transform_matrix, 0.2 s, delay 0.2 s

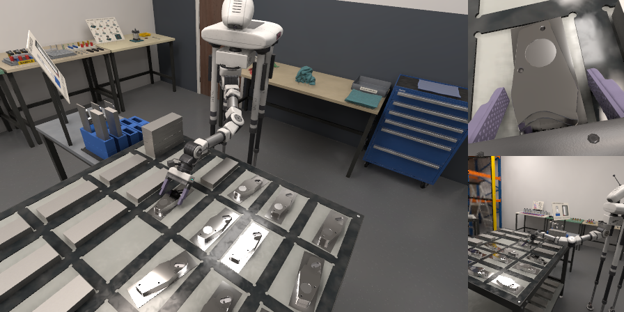R 1065 38 19, 69 -15 -71, -21 -98 0, 91. Base. Camera 1751 502 820, -78 -23 -58, -32 94 6
matrix: 0.692 -0.209 0.691 1.065 -0.146 -0.978 -0.150 0.038 0.707 0.003 -0.707 0.019; gripper: 0.091
base: 0.000 0.000 0.000

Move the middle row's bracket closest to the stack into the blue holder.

matrix: 0.692 -0.209 0.691 1.065 -0.146 -0.978 -0.149 0.038 0.707 0.003 -0.707 0.019; gripper: 0.051
